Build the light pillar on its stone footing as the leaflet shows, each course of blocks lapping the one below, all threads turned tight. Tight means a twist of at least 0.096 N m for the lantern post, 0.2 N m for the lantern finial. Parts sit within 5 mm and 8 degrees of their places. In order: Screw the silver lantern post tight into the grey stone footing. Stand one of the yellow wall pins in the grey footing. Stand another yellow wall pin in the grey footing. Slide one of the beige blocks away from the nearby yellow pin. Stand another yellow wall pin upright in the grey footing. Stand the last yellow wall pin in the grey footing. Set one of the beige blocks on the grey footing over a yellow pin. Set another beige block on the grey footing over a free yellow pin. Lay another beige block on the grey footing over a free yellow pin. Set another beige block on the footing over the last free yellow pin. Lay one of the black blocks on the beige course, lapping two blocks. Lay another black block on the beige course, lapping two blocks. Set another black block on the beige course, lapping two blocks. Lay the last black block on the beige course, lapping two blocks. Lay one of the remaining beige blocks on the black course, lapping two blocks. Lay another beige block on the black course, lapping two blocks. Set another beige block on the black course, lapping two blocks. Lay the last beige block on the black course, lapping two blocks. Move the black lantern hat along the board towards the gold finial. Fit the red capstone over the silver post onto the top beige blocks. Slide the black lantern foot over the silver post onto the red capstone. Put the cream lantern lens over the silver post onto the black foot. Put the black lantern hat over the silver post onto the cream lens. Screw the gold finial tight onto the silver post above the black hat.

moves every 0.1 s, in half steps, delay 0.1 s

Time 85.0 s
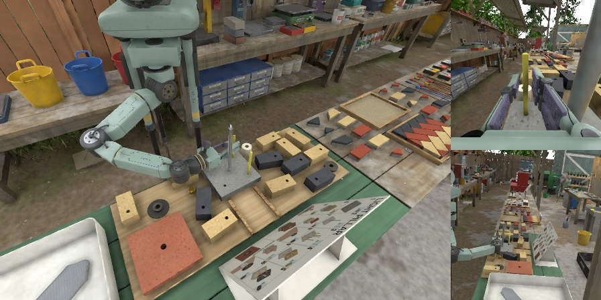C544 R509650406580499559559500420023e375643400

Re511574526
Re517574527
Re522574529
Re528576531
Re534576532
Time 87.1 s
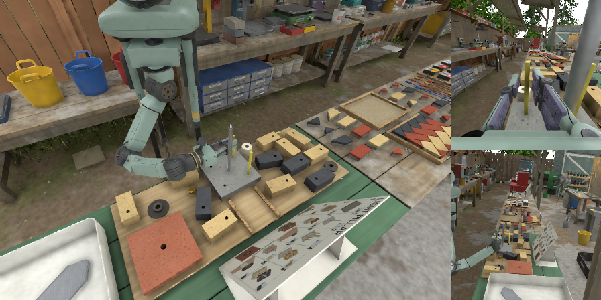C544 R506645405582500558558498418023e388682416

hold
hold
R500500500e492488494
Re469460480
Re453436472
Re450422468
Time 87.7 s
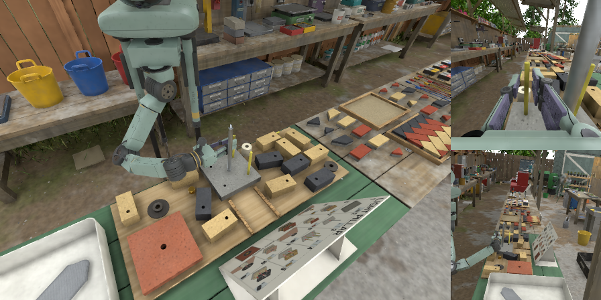C544 R506645405582500558558498418023e382674413

Re457418469
Re463416469
Re469416472
Re477416473
Re482416475
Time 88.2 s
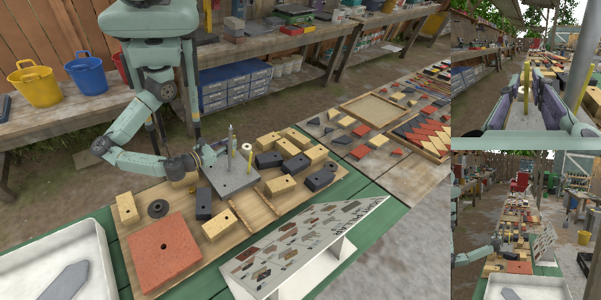C544 R506645404582500558558498418023e373652405

Re490420476
Re494418478
Re500416478
Re506420481
Re510416482
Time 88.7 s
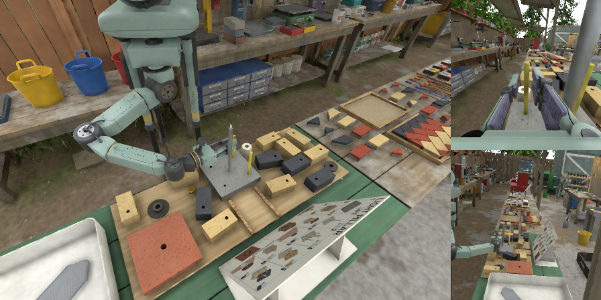C544 R506645404582500558558498418023e371635400

Re513422484
Re520420484
Re520432489
hold
hold
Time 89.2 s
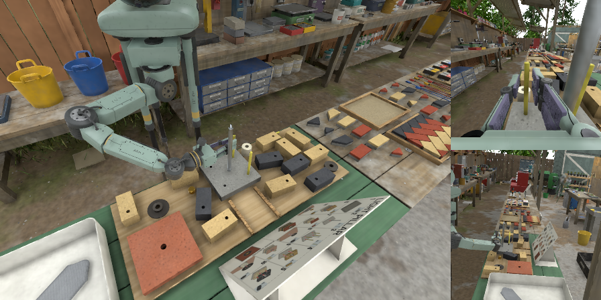C544 R506646404582500558558498418023e376613396

hold
hold
R493476495
R485452489e488466512
R476430485e483448521
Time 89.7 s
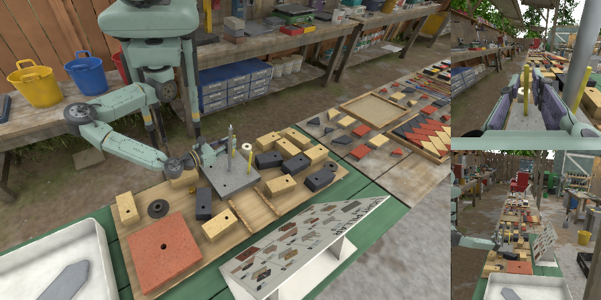C544 R504640403582500557557498418023e374610398

R477418488499498502500e486440522
R486406512492488509500e504414521
R502404546484474517500e521414511
R521422583476462525500e545440491
R540444601470454531500e569458470
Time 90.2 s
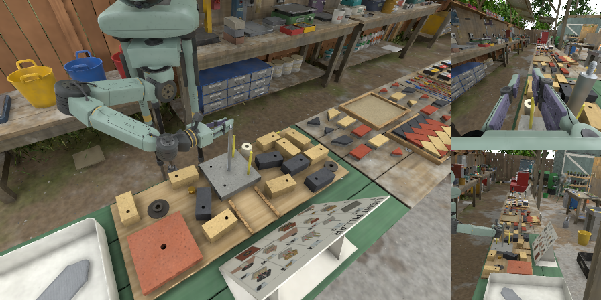C544 R503618411570516569570498429023e377591401

R562470600461448531500e616468447
R583492587454446531540e659478437
R600516566452444525540e695486444
R607532550450446520540e712478472
R613542537449448513540e714496493
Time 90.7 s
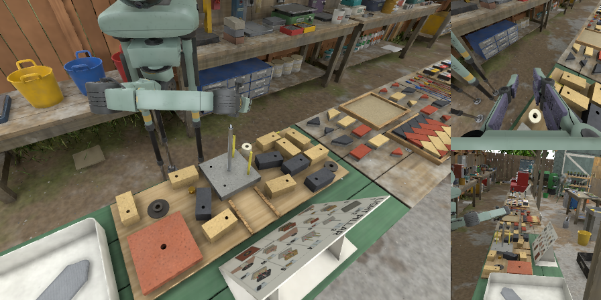C544 R522616431527556578595499468031e409585389

R614550529449450509535e710530506
R616560519451452503500e696536529
R618564513451452499500
R617564510452454495500
R613562509454454491500
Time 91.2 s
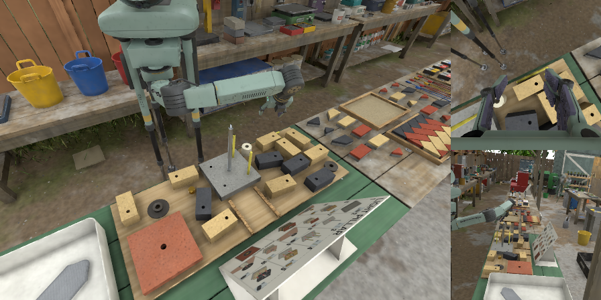C544 R553630437494587549599499514070e463589395

R614564507454454485500
R615564505456454481500
R611566505458456480500
R598568504465460481500
R571566502475470483500
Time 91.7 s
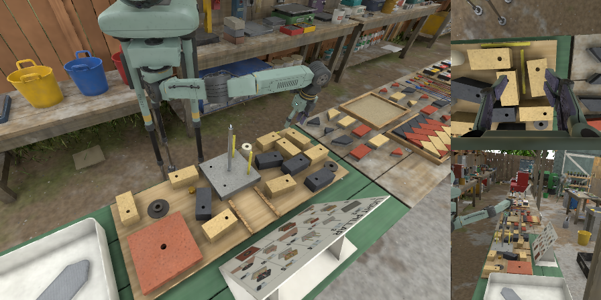C544 R582646439493599510586501552070e495593419

R542560498486482487500
R518538494
R504516495497498497500
R501504498
hold
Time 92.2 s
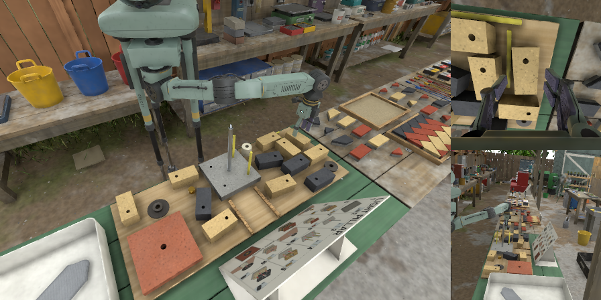C544 R590656439500600500579500561070e501598425

hold
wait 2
R497524501e500504496
R497548501502498501500e499512493
R499552502e500518494
R500540500e500518494
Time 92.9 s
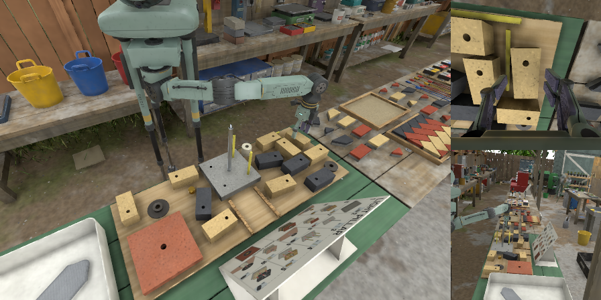C544 R590661439500600500579500561070e501599424

R500522500
hold
hold
R500498500500500500460
R500498500500500500460
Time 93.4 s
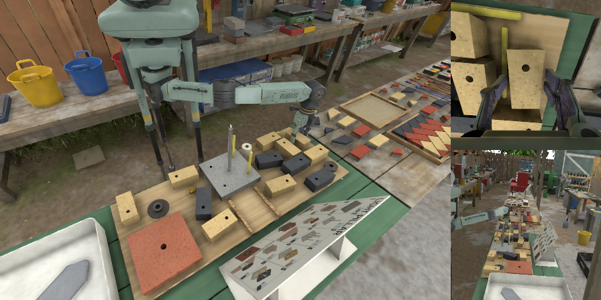C544 R590667439500600500579500562070e501601424

R500500500500500500460
R500500500500500500460
R500500500500500500460
R500500500500500500490
R500500500500500500490
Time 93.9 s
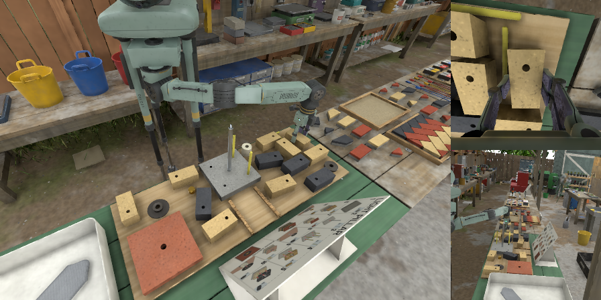C544 R590666439500600500579500562054e501601424

R500500500500500500490
R502498501
R506484500
R513472499
R523480497
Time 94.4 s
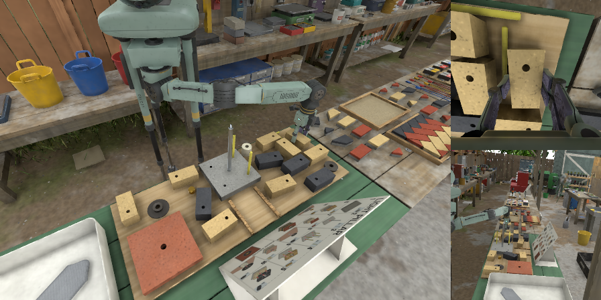C544 R590666439500600500579500562054e501601424

R530496495
R521512496
R509514499
R499508502
R498500499
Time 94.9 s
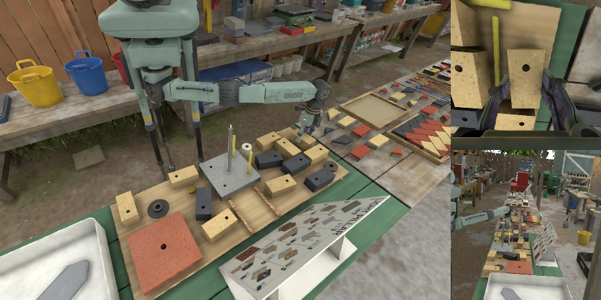C544 R595666439499600500579500562054e505604431

hold
R500498500
R500502500500500500510
R500502500500500500508
hold
hold
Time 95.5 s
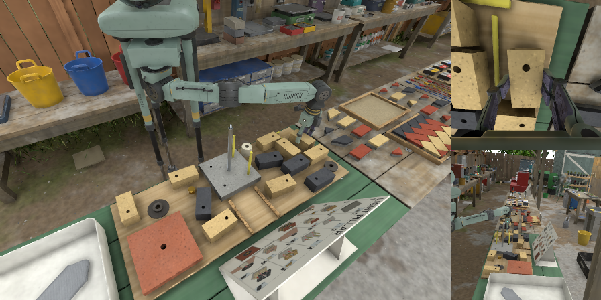C544 R595666438500600500579500561062e505604430

R500496500
R500474500
R495450502500502500460
R474438506501504498460
R447444512500508500460
